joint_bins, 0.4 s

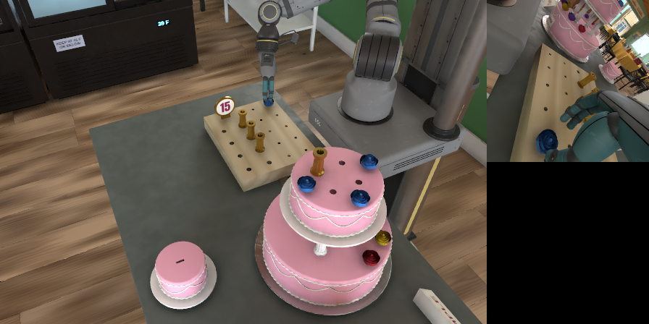R joints -47 -67 -96 125 -35 64 -85, 250 -200 848, 0 -1 -100, 53 85 -1, 39, tips 13 14 104, 20 65 106, 6 65 105. Torso joints 501. Base. Camera 733 697 1571, -29 -65 -70, -91 42 -2

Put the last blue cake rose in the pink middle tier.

126 125 119 130 122 122 126 112 128 131 128 128 126 127 128 127 128 128 128 128 128
